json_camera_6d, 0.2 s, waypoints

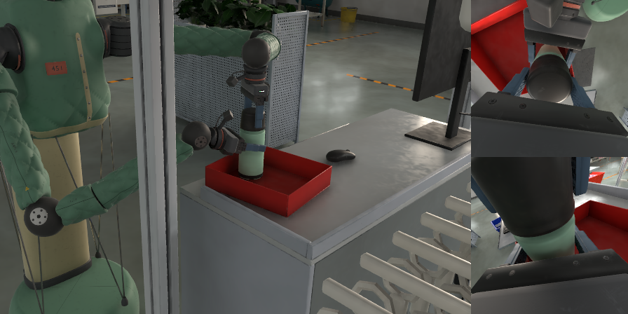R 64 -44 1635, 87 10 48, 42 37 -83, 77. L 55 -118 1597, -3 91 40, -35 -39 85, 77. Camera 726, 3 -92 -40
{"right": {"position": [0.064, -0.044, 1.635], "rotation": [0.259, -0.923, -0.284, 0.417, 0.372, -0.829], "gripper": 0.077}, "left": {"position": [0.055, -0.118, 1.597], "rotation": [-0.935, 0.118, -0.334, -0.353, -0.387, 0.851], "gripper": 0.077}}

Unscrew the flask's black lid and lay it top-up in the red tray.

{"right": {"position": [0.064, -0.043, 1.636], "rotation": [0.264, -0.921, -0.285, 0.416, 0.375, -0.828], "gripper": 0.067}, "left": {"position": [0.056, -0.121, 1.596], "rotation": [-0.700, 0.270, -0.661, -0.714, -0.301, 0.633], "gripper": 0.067}}
